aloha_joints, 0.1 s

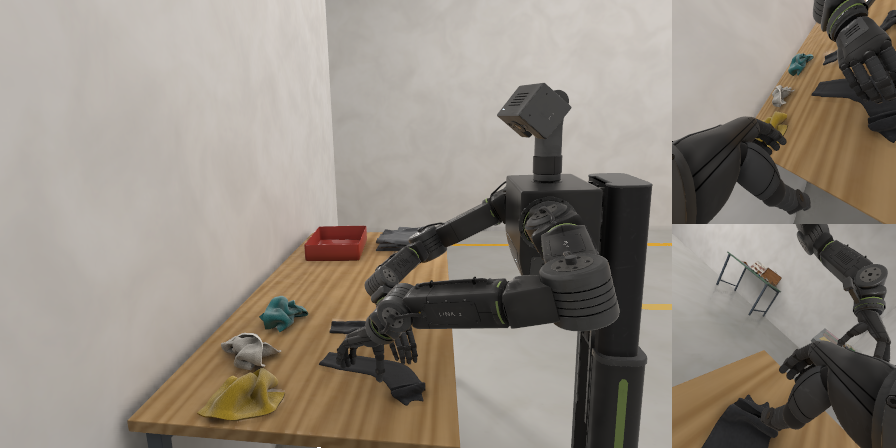R joints 62 8 -85 81 107 -51 -52, 381 173 97, -22 23 -95, -28 91 29, 48, tips 13 9 104, 18 69 105, 3 70 105, -11 70 102, -23 72 92. L joints 62 89 -76 113 96 -36 -18, 459 355 161, 7 -5 -100, -82 57 -8, 66, tips 12 0 104, 18 -78 105, 4 -79 105, -11 -79 102, -23 -80 90. Torso joints 751. Base. Camera 302 1256 676, 21 -95 -22, -98 -20 -6
[1.075, 1.554, -1.332, 1.967, 1.669, -0.626, -0.312, 0.82, 0.012, 0.000, 0.104, 0.018, -0.078, 0.105, 0.004, -0.079, 0.105, -0.011, -0.079, 0.102, -0.023, -0.080, 0.090, 1.075, 0.136, -1.476, 1.405, 1.871, -0.886, -0.899, 0.60, 0.013, 0.009, 0.104, 0.018, 0.069, 0.105, 0.003, 0.070, 0.105, -0.011, 0.070, 0.102, -0.023, 0.072, 0.092, 0.751, 0.000, 0.000, 0.000]

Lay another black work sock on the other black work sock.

[1.074, 1.554, -1.332, 1.967, 1.669, -0.625, -0.312, 0.82, 0.012, 0.000, 0.104, 0.018, -0.078, 0.105, 0.004, -0.079, 0.105, -0.011, -0.079, 0.102, -0.023, -0.080, 0.089, 1.238, 0.027, -1.639, 1.375, 1.784, -0.873, -0.799, 0.60, 0.013, 0.008, 0.104, 0.018, 0.070, 0.105, 0.003, 0.070, 0.105, -0.011, 0.070, 0.102, -0.023, 0.072, 0.092, 0.752, 0.000, 0.000, 0.000]
